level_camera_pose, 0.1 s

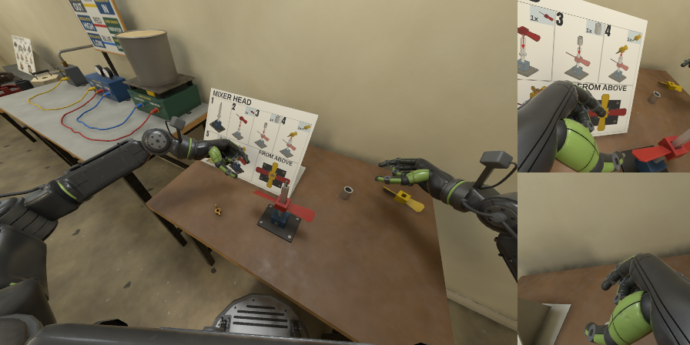R 350 354 336, -74 49 46, 54 3 84, 31, tips 15 15 124, 15 79 125, 6 44 74, -10 41 66, -22 39 60. L -56 365 365, 72 58 -39, -48 0 -88, 34, tips 15 -13 124, 15 -80 126, 6 -44 74, -10 -40 66, -21 -39 59. Base. Camera 527, 0 73 68, 100 0 0
R587588334426549546554503584031t500500500i500500500m500500500r500500500l500500500 L486591341572558461452500412034t500500500i500500500m500500500r500500500l500500500 B500500500

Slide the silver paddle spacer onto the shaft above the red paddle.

R587600337427554543552502586031t500501500 Lt500501500m500500499
